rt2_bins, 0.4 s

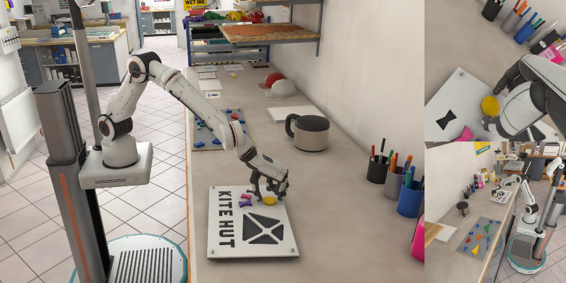R 649 -390 49, 1 0 -100, 99 -10 1, 33, tips 21 29 176, 22 103 178, 9 63 93, -14 58 83, -31 58 75. Base. Camera 378 -1397 764, 6 90 -43, 100 -9 -4

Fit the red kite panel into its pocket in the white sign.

0 128 139 137 128 128 128 195 128 129 128 128 127 128 128 127 134 128 128 129 128 127 133 128 128 128
